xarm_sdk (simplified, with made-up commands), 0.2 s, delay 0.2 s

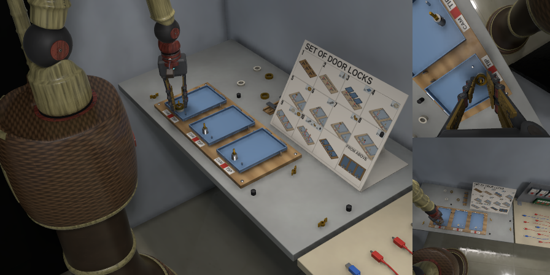R 394 175 875, 0 0 -100, -96 30 0, 29. Base. Camera 86 -1443 1959, 19 77 -61, 95 -31 -10
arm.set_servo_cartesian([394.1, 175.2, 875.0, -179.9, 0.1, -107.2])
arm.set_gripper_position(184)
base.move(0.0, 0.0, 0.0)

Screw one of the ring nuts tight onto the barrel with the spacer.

arm.set_servo_cartesian([393.9, 175.7, 874.8, -180.2, 0.2, -160.2])
arm.set_gripper_position(6)
